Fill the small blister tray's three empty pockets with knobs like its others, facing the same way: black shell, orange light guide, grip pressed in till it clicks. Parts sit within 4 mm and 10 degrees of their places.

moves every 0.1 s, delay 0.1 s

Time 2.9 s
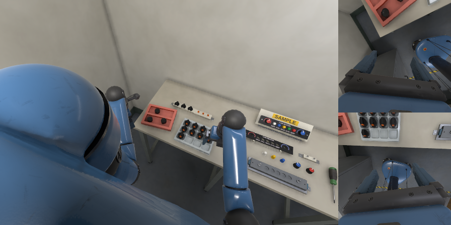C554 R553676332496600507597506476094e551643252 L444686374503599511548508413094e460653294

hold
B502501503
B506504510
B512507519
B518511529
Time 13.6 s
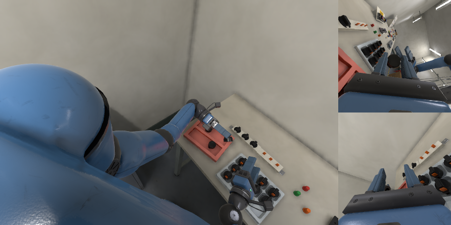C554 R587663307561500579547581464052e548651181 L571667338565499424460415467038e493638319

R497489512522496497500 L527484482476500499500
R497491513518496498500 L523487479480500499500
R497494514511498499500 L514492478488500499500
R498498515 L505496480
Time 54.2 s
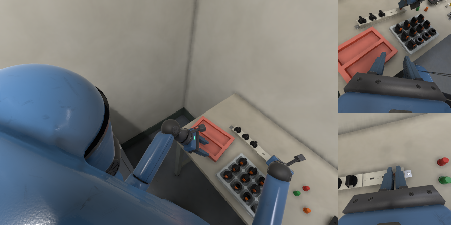C554 R635698318556572541558500419011e560652226 L544679328573568492489500401049e459654267

R500487499500500500497
R497476497500500500497
R493470491500500500497
R481479477500500500497
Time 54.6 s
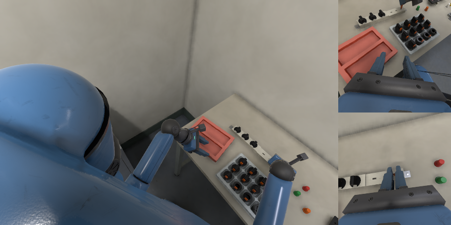C554 R635692317556572540558500419011e560652225 L544679328573568492489500401049e459654266

R469492463500500500497
R464498457500500500497
R463499455500500500497
R463500455500500500497
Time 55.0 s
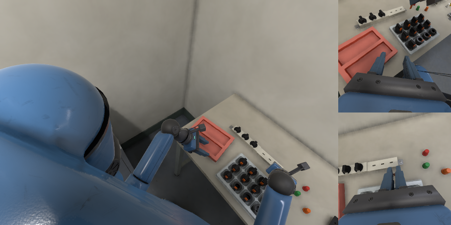C554 R623686303556572540558500419011e551655211 L544679328573568492489500401049e459654266

R464501456500500500497
R464501456500500500497
R464501456500500500497
R468501461500500500497
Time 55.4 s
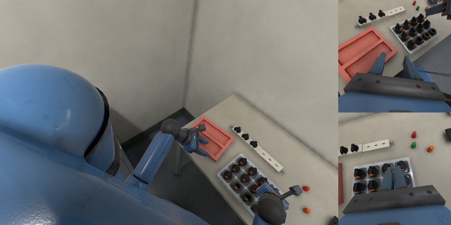C554 R607686283556572541559500419011e539652188 L544679328573568492489500401049e459654266

R473503467500500500497
R482509478500500500497
R491513489499500500497
R497511496499500500497
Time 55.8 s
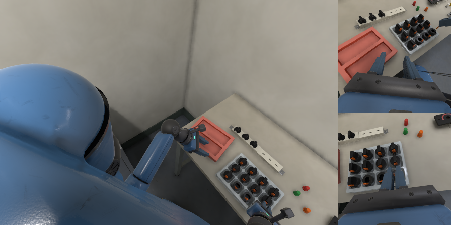C554 R595688269556572541559500419011e536646170 L544679328573568492489500401049e460654267

R499507499
R499504500
R500501500500500500497
hold
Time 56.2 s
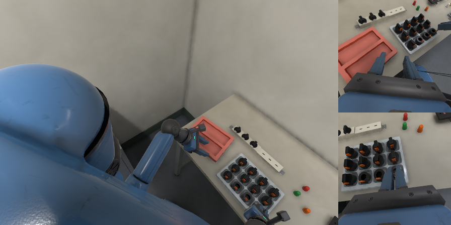C554 R594692268556573540559500419011e536645169 L544679328573568492489500401049e459654266

R500499500500500500497
R500500500500500500497
R499503500
R499507500500500500497
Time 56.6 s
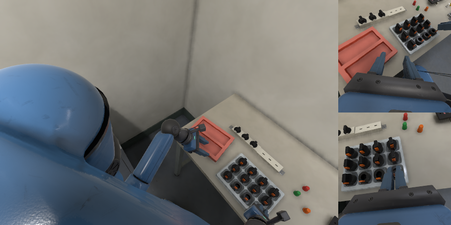C554 R594692268556573540558500419011e536645169 L544679328573568492489500401049e459654266

R499509500501500500497
R500510500500500500497
R500509499500500500497
R500507500
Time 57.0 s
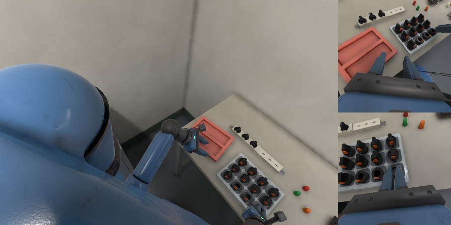C554 R594696268556572540559500419011e536645169 L544679328573568492489500401049e459654267

R500504500500500500497
hold
hold
hold
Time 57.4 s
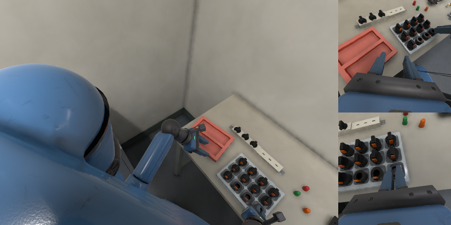C554 R594697268556572540558500419011e536645169 L544679328573568492489500401049e459654267

hold
hold
R500501500500500500511
hold
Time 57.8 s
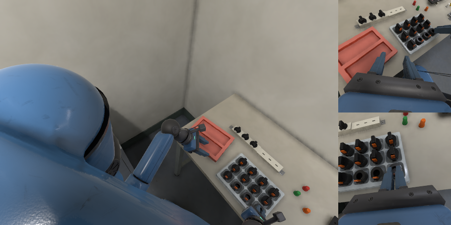C554 R594697268556572540558500419011e536645169 L544679328573568492489500401049e459654267

hold
hold
hold
hold
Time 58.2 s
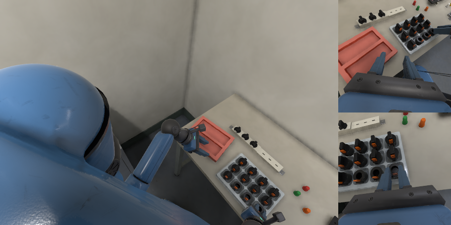C554 R594697268556572540558500419022e536645169 L544679328573568492489500401049e459654266

R500495500
R500488500
R500483509
R501481525
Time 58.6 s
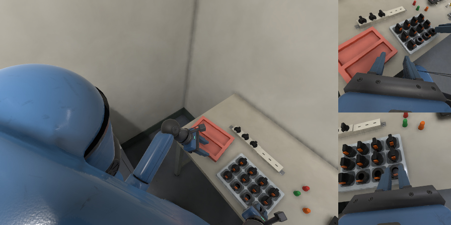C554 R594694268556572540558500419022e536645169 L544679328573568492489500401049e459654267

R502484541500500500534
R503492553
R503497559
R502498560
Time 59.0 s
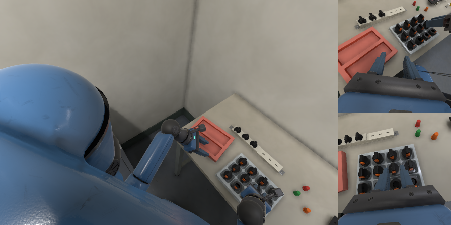C554 R595689288556572540558500419038e543651183 L544679328573568492489500401049e459654267

R502498559
R502498559501500500500
R503498559
R503498558501500499500
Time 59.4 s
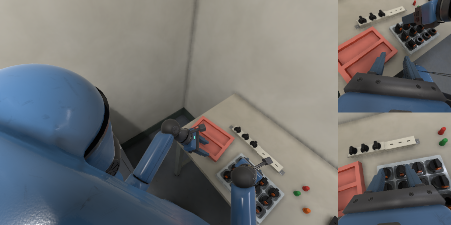C554 R596688314557572541558500419056e549655209 L544679328573568492489500401049e459654266

R503498559
R502499559
R502498559
R502498559
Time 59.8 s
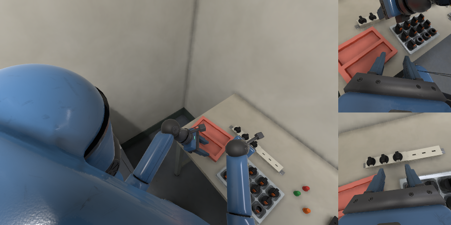C554 R598688341557571541558500418056e553651235 L544679328573568492489500401049e459654266

R502499555501499500500
R502502549
R502507537
R501513521
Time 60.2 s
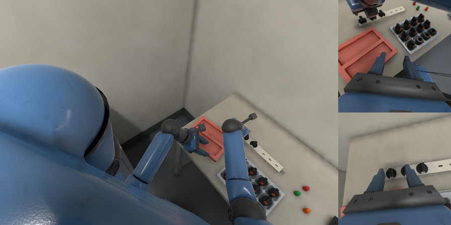C554 R599688364558571541558500419056e555639258 L544679328573568492489500401049e459654266

R500515508
R500510501
R500505499
hold
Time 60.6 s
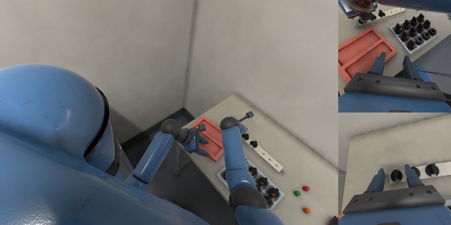C554 R599693368557571542558500419056e556633266 L544679328573568492489500401049e459654266

hold
hold
R500505500500500499464
R500510500
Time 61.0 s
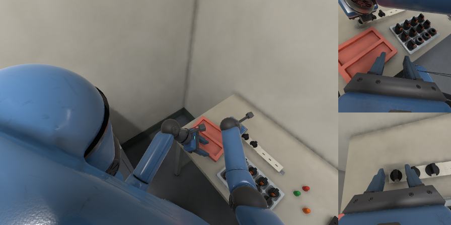C554 R599693368557571542558500419056e556634266 L544679328573568492489500401049e459654266

R500509500
R500506500
R500503500500500500460
R500501500500500500467
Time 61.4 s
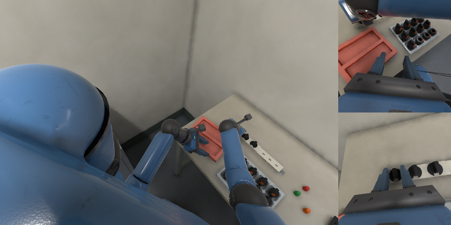C554 R599697368558570542558500419026e556632267 L544679328573568492489500401049e459654266

hold
hold
hold
R500498500
R500493500
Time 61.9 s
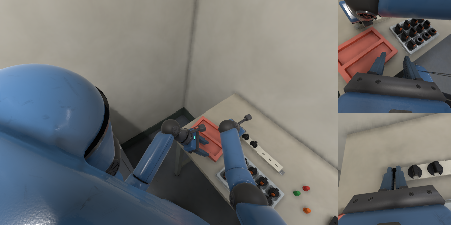C554 R599697368558570542558500419012e556632268 L544679328573568492489500401049e459654266

R500486499
R499477495
R497472488
R492480470
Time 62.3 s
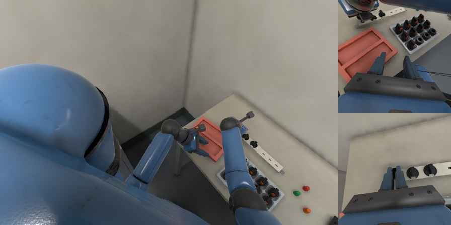C554 R599690366558570542559500419012e556635264 L544679328573568492489500401049e459654266

R488492453
R487499445
R487500443
R486500443
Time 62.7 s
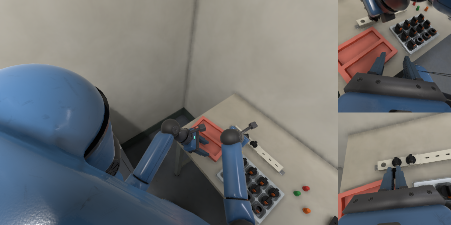C554 R594686346557570542559500419012e553647245 L544679328573568492489500401049e459654267

R486501444
R486501445
R487501444
R487501444
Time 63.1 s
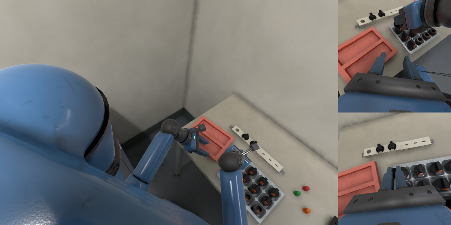C554 R587686322558570542559500419012e550654221 L544679328573568492489500401049e459654266

R487501445
R488502451
R490504459
R494509473
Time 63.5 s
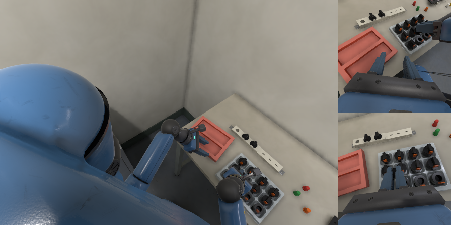C554 R582686299558570542559500419012e549654198 L544679328573568492489500401049e459654267

R497513486
R498512495
R499507499
R500503500
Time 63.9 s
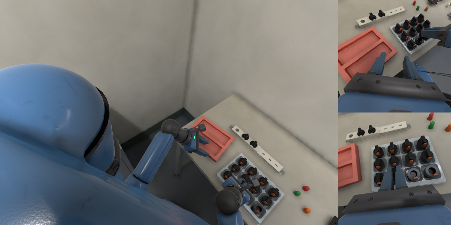C554 R580691293558570542558500419012e550653189 L544679328573568492489500401049e459654266

hold
hold
R500503500
R500505500
